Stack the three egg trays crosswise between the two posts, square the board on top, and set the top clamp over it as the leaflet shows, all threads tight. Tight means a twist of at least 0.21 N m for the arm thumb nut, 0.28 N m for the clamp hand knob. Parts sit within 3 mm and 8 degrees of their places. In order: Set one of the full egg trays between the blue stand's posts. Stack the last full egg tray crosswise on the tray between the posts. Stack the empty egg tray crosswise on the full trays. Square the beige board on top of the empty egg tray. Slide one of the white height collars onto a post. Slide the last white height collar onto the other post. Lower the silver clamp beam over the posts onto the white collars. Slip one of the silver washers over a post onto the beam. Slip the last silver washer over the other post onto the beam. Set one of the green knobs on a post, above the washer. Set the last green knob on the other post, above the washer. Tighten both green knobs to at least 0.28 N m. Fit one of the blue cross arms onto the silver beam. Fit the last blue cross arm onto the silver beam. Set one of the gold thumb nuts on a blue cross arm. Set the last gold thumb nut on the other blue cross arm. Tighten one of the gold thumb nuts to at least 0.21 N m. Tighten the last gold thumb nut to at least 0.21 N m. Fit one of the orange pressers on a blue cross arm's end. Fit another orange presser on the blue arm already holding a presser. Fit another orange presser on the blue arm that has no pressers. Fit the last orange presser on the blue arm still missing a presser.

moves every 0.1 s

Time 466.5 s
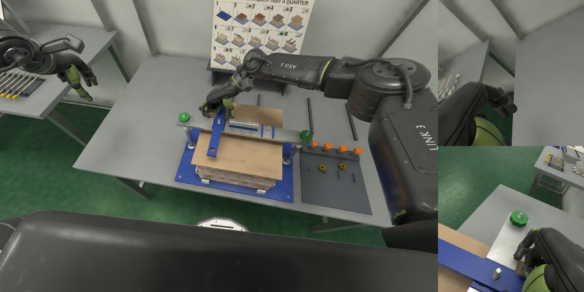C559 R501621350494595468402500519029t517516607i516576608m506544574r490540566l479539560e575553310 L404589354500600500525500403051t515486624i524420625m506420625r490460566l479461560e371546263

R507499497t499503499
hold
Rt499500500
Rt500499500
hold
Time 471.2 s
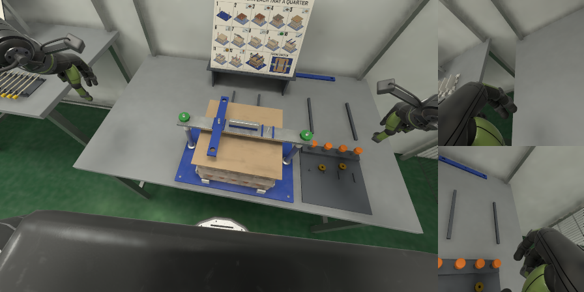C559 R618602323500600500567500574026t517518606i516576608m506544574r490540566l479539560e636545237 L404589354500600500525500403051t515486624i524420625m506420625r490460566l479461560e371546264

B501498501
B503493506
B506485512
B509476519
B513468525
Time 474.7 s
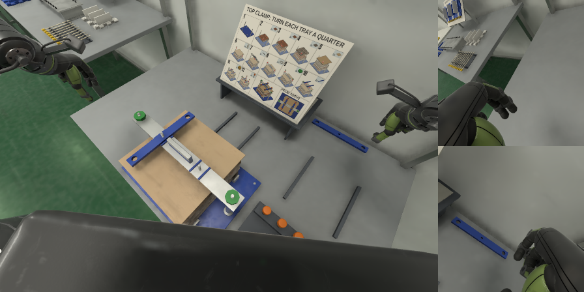C559 R618603323500600500567500574026t517518606i516576608m506544574r490540566l479539560e636544237 L404589354500600500525500403051t515486624i524420625m506420625r490460566l479461560e371545264

R500523499e500521500 L500522499e500521500
R500524499e500522500 L500524499e500522500
R500521499e500522500 L500521499e500522500
R500516499e500522499 L500516499e500521500
R500508499e500514499 Le500514500
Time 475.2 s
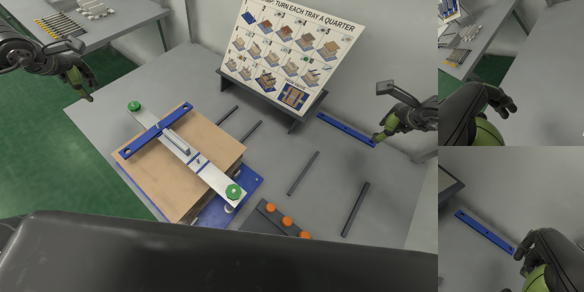C559 R618603323500600500567500574026t517518606i516576608m506544574r490540566l479539560e636544237 L404589354500600500525500403051t515486624i524420625m506420625r490460566l479461560e371545264

L500500499
hold
hold
hold
R504505503501500501500
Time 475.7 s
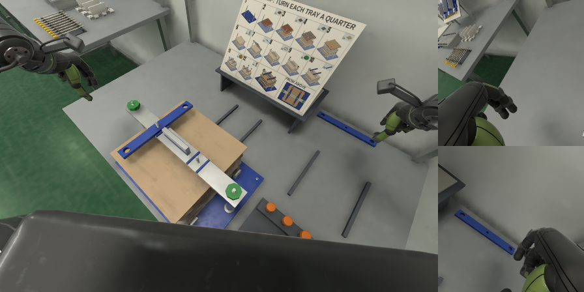C559 R618603324500600500567500574026t517518606i516576608m506544574r490540566l479539560e636545237 L404589354500600500525500403051t515486624i524420625m506420625r490460566l479461560e371545264

R509511508502500502500
R515520515503500503500
R520528521504500505500
R526536527506500506500
R530541531507500507500e498507521 Le500499500
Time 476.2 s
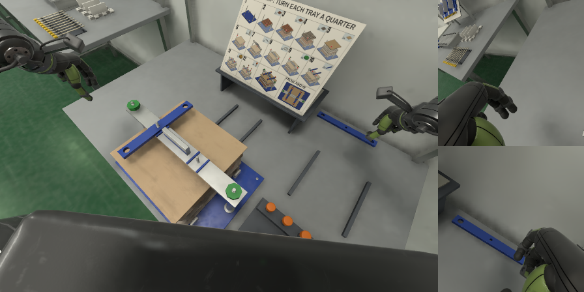C559 R628618335491599507567500574026t517518606i516576608m506544574r490540566l479539560e636545242 L404589354500600500525500403051t515486624i524420625m506420625r490460566l479461560e371545264

R531544532507499507500
R531545532507499507500
R532544533507500507500
R530542531507500507500e487520540
R524534525506500506500e487524532 Le499500500
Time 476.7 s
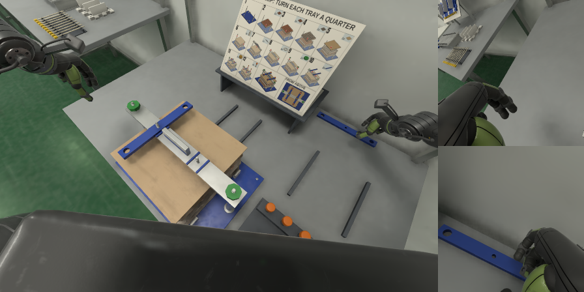C559 R644642352478596518566501575026t517518606i516576608m506544574r490540566l479539560e631553260 L404589354500600500525500403051t515486624i524420625m506420625r490460566l479461560e371546264

R519527519505501504500e488528524
R515522515504501503500e488530516
R510518508503500502500e490526509
R505516503e493521507
R502509500e496510503
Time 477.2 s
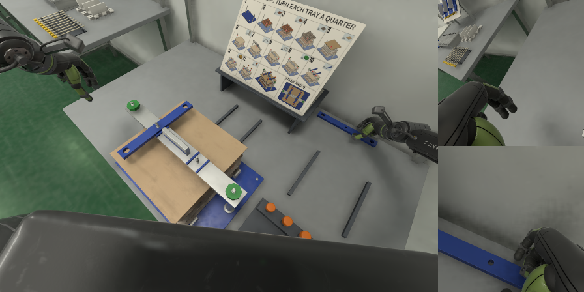C559 R649652358474594522566500575026t517518606i516576608m506544574r490540566l479539560e626566268 L404589354500600500525500403051t515486624i524420625m506420625r490460566l479461560e370545264

R500501500e499503501
hold
hold
hold
R504502502
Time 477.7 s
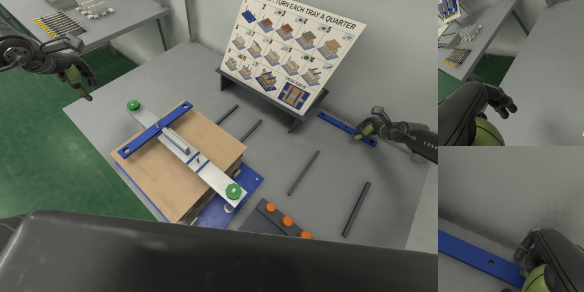C559 R650652358475594523566500575026t517518606i516576608m506544574r490540566l479539560e626567268 L404589354500600500525500403051t515486624i524420625m506420625r490460566l479461560e371545264

R508505503
R506509502
R503511501
R501510500
R500508499
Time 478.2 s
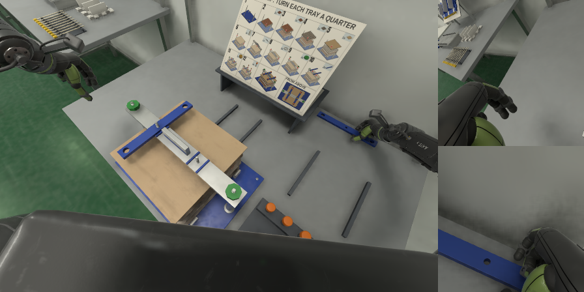C559 R652657359475594522566500575026t517518606i516576608m506544574r490540566l479539560e622574270 L404589354500600500525500403051t515486624i524420625m506420625r490460566l479461560e370545264

R500504499
hold
R499502499
Rt501500500
Rt500504500i500496500
R499501499
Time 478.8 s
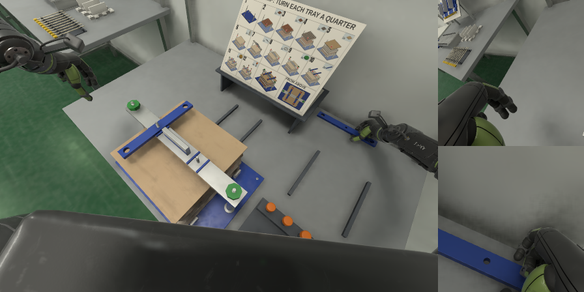C559 R653658360475594523566499575025t517519606i516575607m506544574r490540566l479539560e622575271 L404589354500600500525500403051t515486624i524420625m506420625r490460566l479461560e371545264

R499500499i500495500
R500499499t500503501i501496501
Ri501496501
Rt500502500i501496500
Rt500504500i500495500
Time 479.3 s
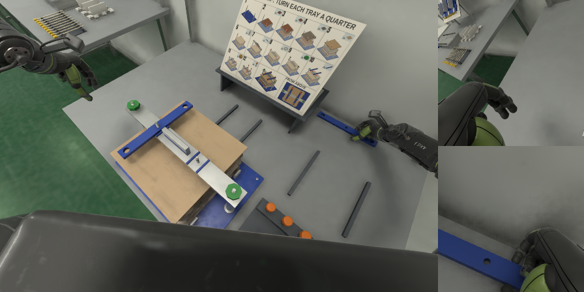C559 R653658359475594522566500575018t517523607i518568608m506544574r490540566l479539560e622575271 L404589354500600500525500403051t515486624i524420625m506420625r490460566l479461560e371545264

Rt500504500i499500500
Rt499500500i500499500
Rt500503499i501496498m500500499r500500499l500500499
Rt500507497i502490496m500500497r500500497l500500497
Rt501511496i502488494l501500497
Ri502489495m500500497r500500497
R500494499t500510497m500500497r500500497l501501498
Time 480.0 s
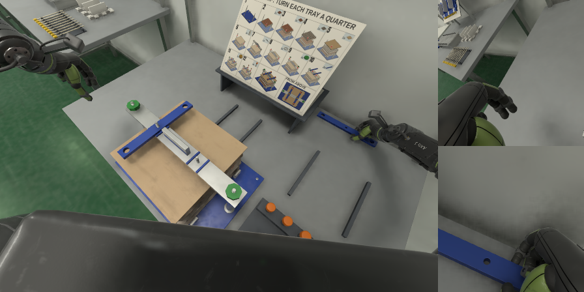C559 R653658359475594522566500575014t517525606i518566607m506544571r490540563l479539557e622575271 L404589354500600500525500403051t515486624i524420625m506420625r490460566l479461560e371545264

R500489499t500506498i501492497m500500497l501500498
R500484500501501500500t500505498i501493498m500500497r500500497l500500498
R500481500t500504498m500500497r500500497l500500498
R500470500501504500500t500506498i501492497m500500497l500500498
R499460499500507500500t499507497i501491496m500500497r500501497l500501498
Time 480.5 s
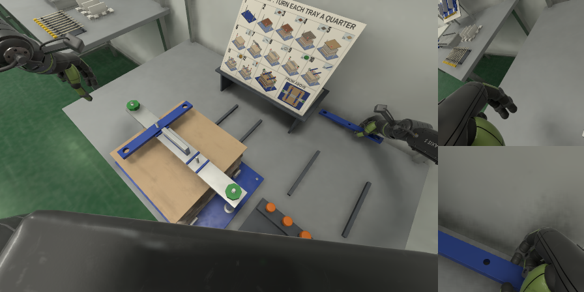C559 R652649359476594524568499573014t518525607i518566608m506544566r490540559l479540554e625566269 L404589354500600500525500403051t515486624i524420625m506420625r490460566l479461560e370545264

R499454497500510501500t500509496i502490495m500500497l500501498
R498452497501511501500t500510495i502489494m500501498
R494451495501512501500t500511495i502488494r500501499l500501499
R482449487501515501500t500512495m500501499l500501499
R470447479502518500500r500501499e512481469
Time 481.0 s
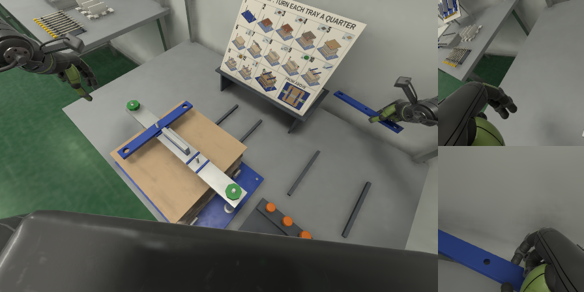C559 R649624357480594529582500557015t518526607i517566608m506545563r490542557l478541552e632550258 L404589354500600500525500403051t515486624i524420625m506420625r490460566l479461560e370545264

R459451471502519500500r499501499
R452461467502518501500
R448471464501517501500
R446474463501517501500
R445477462501516501500
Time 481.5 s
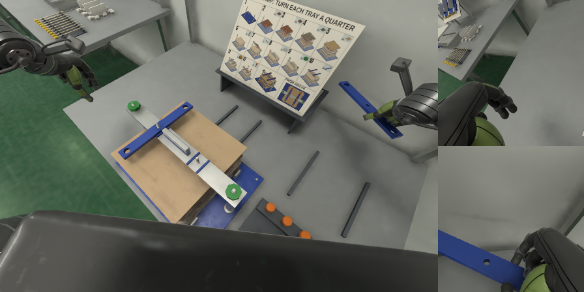C559 R624605340492592538597498525015t518526607i517566608m506545563r489543556l478542551e635547247 L404590354500600500525500403051t515486624i524420625m506420625r490460566l479461560e371545264

R445478462500516501500
R444478461500516502500e492489527
R444478461500516502500e489484535
R444478462500516501500e482481547
R445480465500515501500e473469554
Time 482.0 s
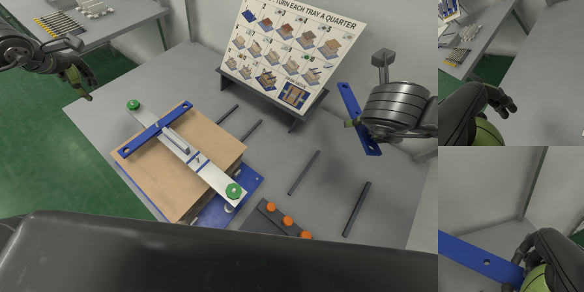C559 R594592320502591541600500495015t518526607i517566608m506545563r489543556l478542551e630540262 L404589354500600500525500403051t515486624i524420625m506420625r490460566l479461560e371545264

R449486479499512501500e462461557
R456494493498508500500e457463551
R468500503499504500500e463471536
R481503508e474481521
R492502505
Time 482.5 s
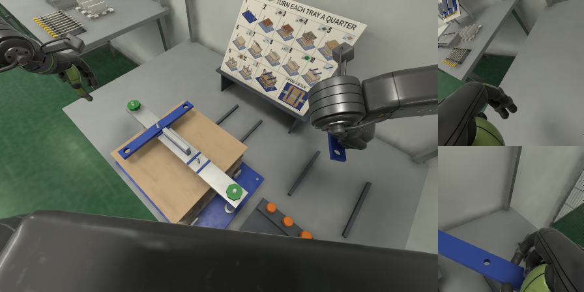C559 R575590317508591541598499482015t518526607i517566608m506545563r489543556l478542551e613523284 L404589354500600500525500403051t515486624i524420625m506420625r490460566l479461560e371545264

R498500500499500501500
hold
R500499499
hold
hold
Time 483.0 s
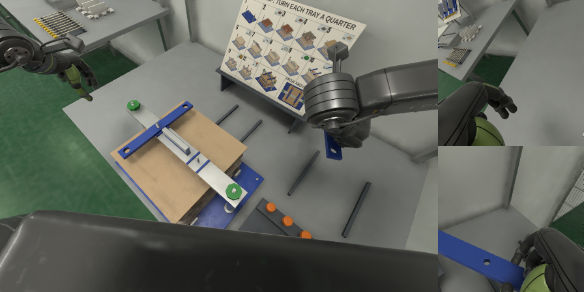C559 R574590317508591540598500482015t518526607i517566608m506545563r489543556l478542551e612523285 L404589354500600500525500403051t515486624i524420625m506420625r490460566l479461560e371545264

R501499499
R502499499
hold
R501499499
hold
hold
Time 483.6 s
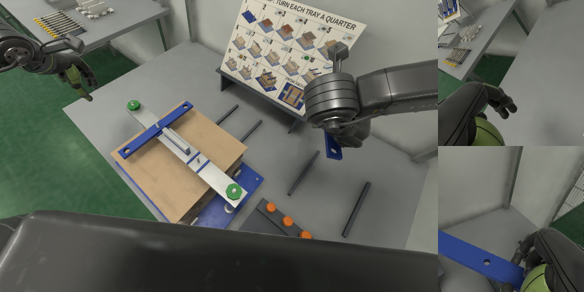C559 R574590317507591540598500482015t518526607i517566608m506545563r489543556l478542551e612523285 L404589354500600500525500403051t515486624i524420625m506420625r490460566l479461560e371545264

Rt499512495 B499502498
B497508494
B494516487
B491525480
B488532475
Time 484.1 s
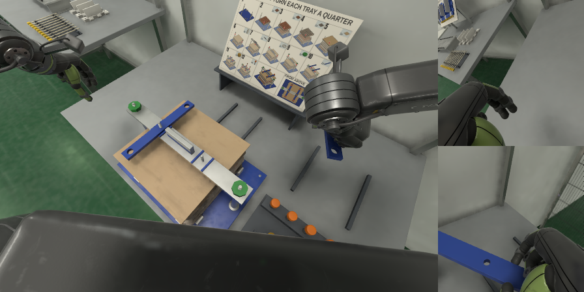C559 R574591317507591540598500482015t517526607i517566608m506545563r489543556l478542551e612523286 L404589354500600500525500403051t515486624i524420625m506420625r490460566l479461560e371545263

B485539469
B483546464
B482551460
B481555456
B479558454
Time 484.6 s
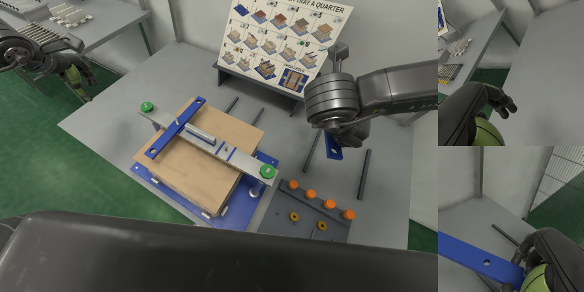C559 R574590317507591540598500482015t517526607i517566608m506545563r489543556l478542551e614523288 L404589354500600500525500403051t515486624i524420625m506420625r490460566l479461560e373545263

B478561452
B479562451
B479562450
B479561452
B479559453
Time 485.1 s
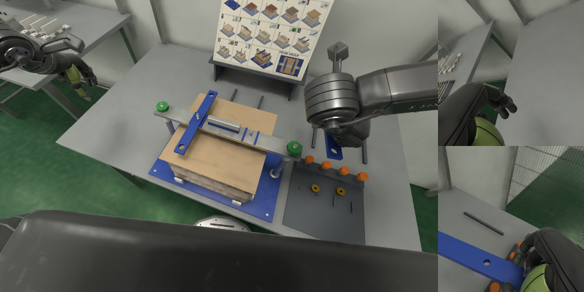C559 R574590317507591540598500482015t517526607i517566608m506545563r489543556l478542551e614523288 L404589354500600500525500403051t515486624i524420625m506420625r490460566l479461560e374545263

B480556456
B482552459
B483546464
B485540468
B488533473
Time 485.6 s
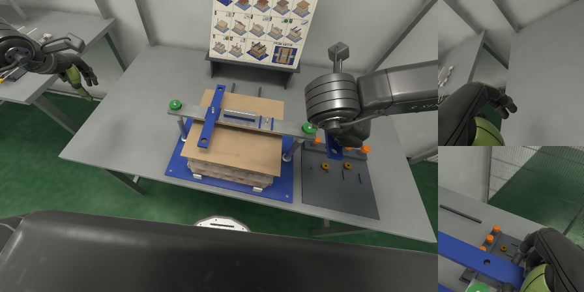C559 R575590317508591540598500482015t517526607i517566608m506545563r489543556l478542551e614523287 L405589354500600500525500403051t515486624i524420625m506420625r490460566l479461560e373545264

B490526479
B493518486
B496510492
hold
hold
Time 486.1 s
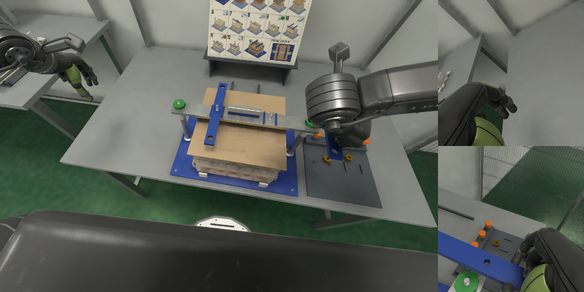C559 R575590317507591540598500482015t517526607i517566608m506545563r489543556l478542551e613523285 L405589354500600500525500403051t515486624i524420625m506420625r490460566l479461560e372545264

hold
hold
hold
hold
hold
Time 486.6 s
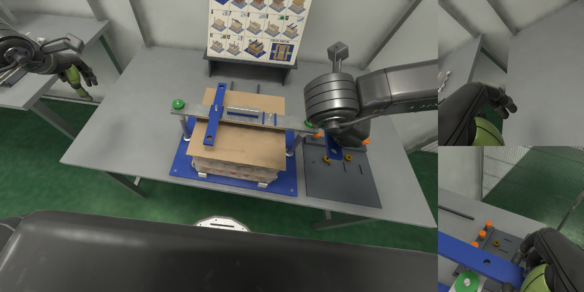C559 R574590317508591540598500482015t517526607i517566608m506545563r489543556l478542551e612523285 L404589354500600500525500403051t515486624i524420625m506420625r490460566l479461560e371545264

hold
hold
R501497499 L501497499
R501491499e500492500 L500491499e500492500
R500482499e500483500 L500482499e500483500
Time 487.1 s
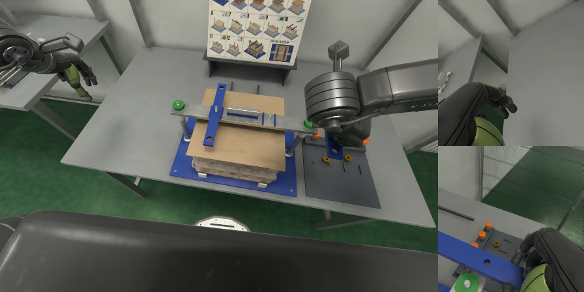C559 R574590317508591540598500482015t517526607i517566608m506545563r489543556l478542551e612524285 L404589354500600500525500403051t515486624i524420625m506420625r490460566l479461560e371547264

R500475499e500478499 L501475499e500479500
R501474498e501478498 L501474499e500480501
R501476498e501479499 L501476499e500480501
R501479499e500479500 L501478498e500479500
R501484499e499482502 L501483499e500480500
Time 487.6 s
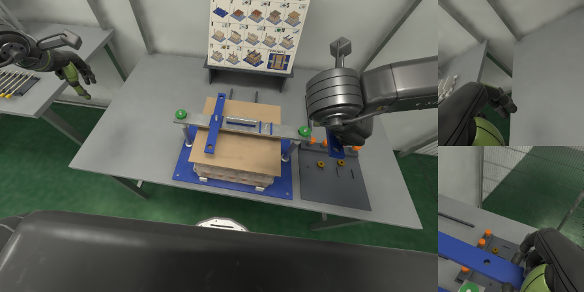C559 R574588317507591540598500482015t517526607i517566608m506545563r489543556l478542551e612523284 L404587354500600500525500403051t515486624i524420625m506420625r490460566l479461560e371546264

R501490499e499488503 L501490499e500485500
Rt499512494
hold
R501499498
hold
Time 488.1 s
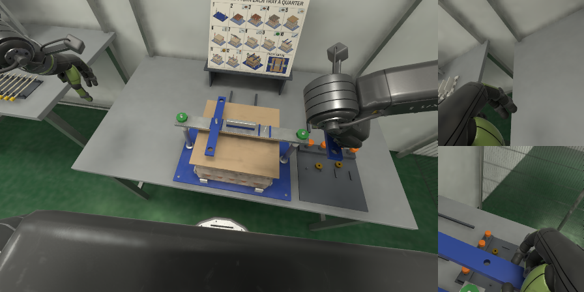C559 R574591317507591540598500482015t517526607i517566608m506545563r489543556l478542551e612523285 L404589354500600500525500403051t515486624i524420625m506420625r490460566l479461560e371546264

hold
R496501501e494494504
R491505503e484490510
R482511506e473488519
R474517509e464492526
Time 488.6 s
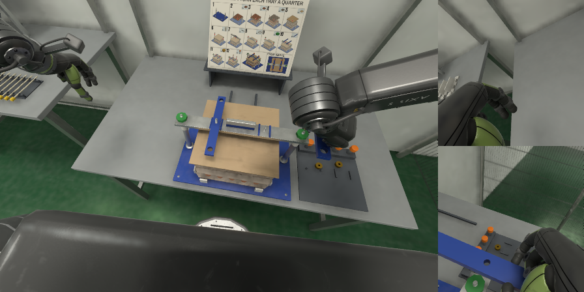C559 R568594320508591540598500482015t517526607i517566608m506545563r489543556l478542551e605520290 L404589354500600500525500403051t515486624i524420625m506420625r490460566l479461560e371546264

R466523513e458505532
R460527515e456516533
R461526515500499501500
R467521512
R476515508
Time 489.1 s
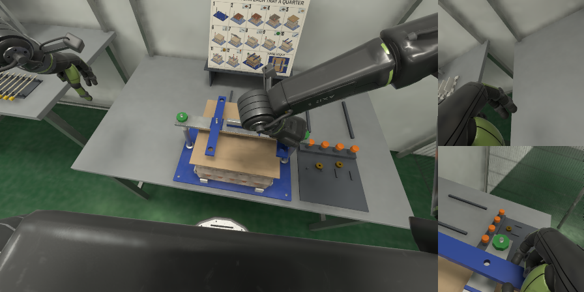C559 R549608327508592539598500482015t517526607i517566608m506545563r489543556l478542551e584526305 L404589354500600500525500403051t515486624i524420625m506420625r490460566l479461560e371545263

R485510504
R493504502
R498500500
hold
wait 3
R502498498
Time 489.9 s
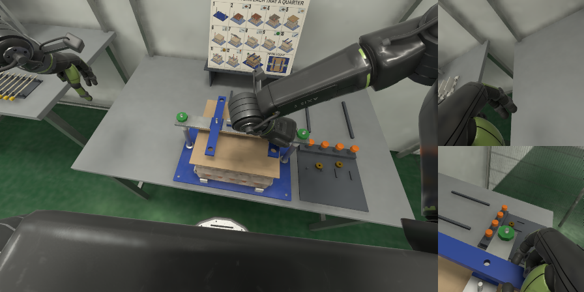C559 R546610329507592540598500482015t517526607i517566608m506545563r489543556l478542551e579529307 L404589354500600500525500403051t515486624i524420625m506420625r490460566l479461560e371545264

hold
hold
hold
R498501499501499500500
R495503500
R492505500501499500500
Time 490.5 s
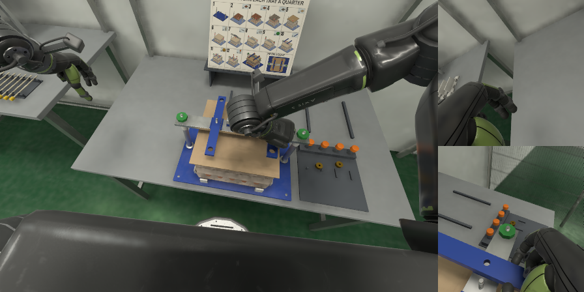C559 R544611329507591540599500483015t517526607i517566608m506545563r489543556l478542551e578530307 L404589354500600500525500403051t515486624i524420625m506420625r490460566l479461560e371545264

R490506500502498499500
R491505499
R494504499501499500500
R498503500
R502503499
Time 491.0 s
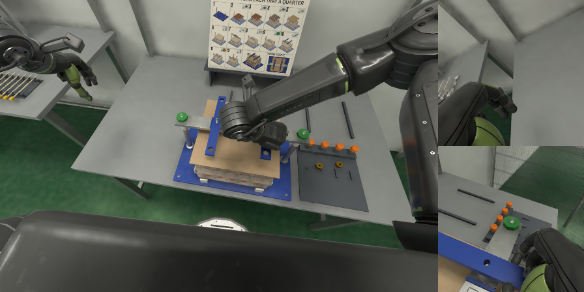C559 R541614329507591542599500485015t517526607i517566608m506545563r489543556l478542551e574533309 L404589354500600500525500403051t515486624i524420625m506420625r490460566l479461560e371545264

R503503499
R503503499
R501503499
R500503499
hold
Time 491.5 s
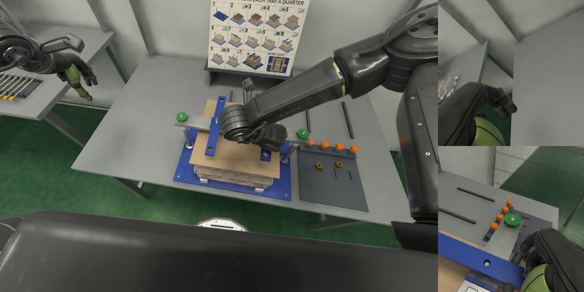C559 R541617330507591542599500485015t517526607i517566608m506545563r489543556l478542551e574534310 L404589354500600500525500403051t515486624i524420625m506420625r490460566l479461560e371545264

hold
hold
R501504498500500496500
R500509499500500493500
R499509499500500494500
R499507499500500497500
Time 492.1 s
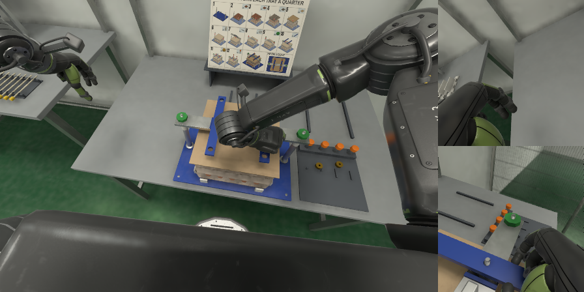C559 R541620329513590541599493485015t517526607i517566608m506545563r489543556l478542551e569537311 L404589354500600500525500403051t515486624i524420625m506420625r490460566l479461560e371545264

R500504499500500500500
R500503499501500502500
R501502498501500505500
R502502498501500507500
R501501499501500505500
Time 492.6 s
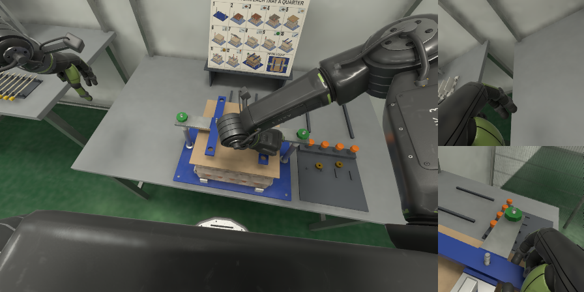C559 R541622329508590542599498485015t517526607i517566609m506545563r489543556l478542551e571538311 L404589354500600500525500403051t515486624i524420625m506420625r490460566l479461560e371545264

R501499499
hold
hold
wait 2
Rt500507497i502493497
R501498499t500501500i500499500
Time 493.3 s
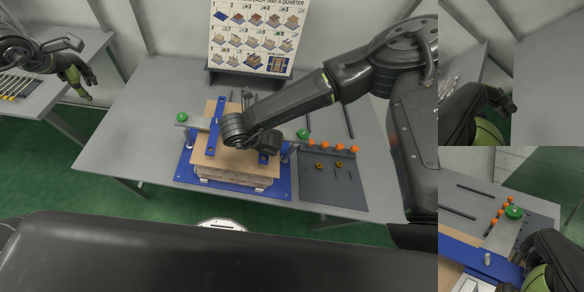C559 R541622329507590542599500485015t517526607i517566609m506545563r489543556l478542551e572538311 L404589354500600500525500403051t515486624i524420625m506420625r490460566l479461560e371545264

R501497499t500498500i500502500
Rt499495501i499504500
Rt499492500i499510499m500499502r500499502l500499501
Rt498492500i499510499m500499506r500500504l501498503
Rt499496499i499506499r500499503l501498506
